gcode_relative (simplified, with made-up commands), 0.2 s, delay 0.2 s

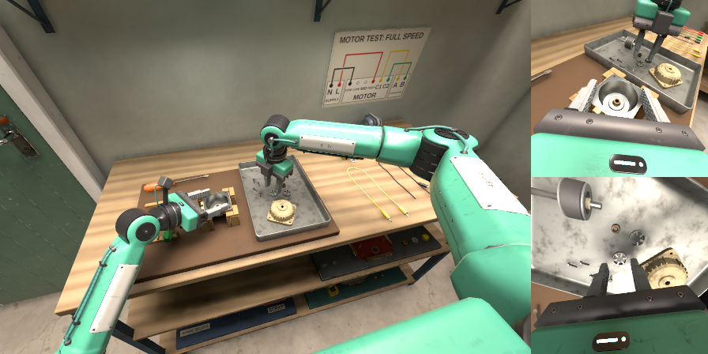R 619 -178 69, 1 1 -100, -84 -54 -1, 36. L 580 12 101, 50 -79 -35, -85 -53 0, 73. Base. Camera 135 -22 582, 71 -19 -68, -26 -97 0

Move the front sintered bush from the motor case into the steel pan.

T1 G91 G1 X-3.6 Y41.8 Z14.1
T2 G91 G1 X0.0 Y0.0 Z0.0 A0.0 B0.0 C0.0 S73.1
